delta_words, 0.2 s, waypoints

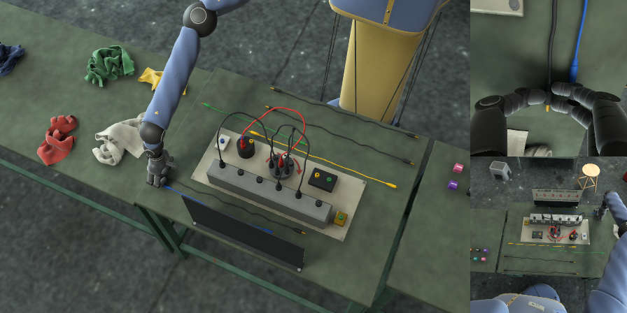R -468 1759 856, -9 100 -2, -44 -6 -90, 8, tips 0 -16 158, 15 14 160, -15 15 159. Base. Camera 2623, -8 88 47, 100 9 0

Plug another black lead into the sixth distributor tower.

R up 5 close 8t500506497i500493497m500496498 B500500500
